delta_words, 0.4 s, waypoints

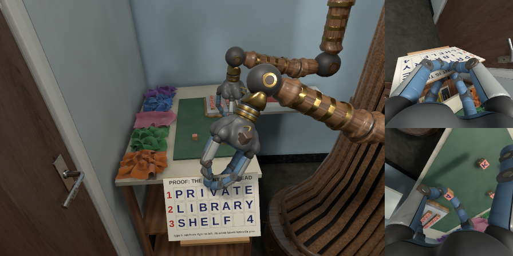R 129 600 1003, -7 100 6, -99 -8 11, 19, tips 0 -20 179, 137 0 165, 0 19 179, -139 0 164. L 11 457 432, -50 76 -41, -61 -65 -46, 4, tips 0 12 175, 11 0 175, 0 -12 176, -11 -1 176. Base. Camera 1484, -5 55 83, 100 8 0

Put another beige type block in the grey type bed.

R right 16 down 2 away 106 tipaway 4 ccw 4 tipleft 2 close 15t500502499i500500499m500497498r501500500 L up 1 tipaway 0 close 4t495479484i465482469m517538466r533515472 B500500500
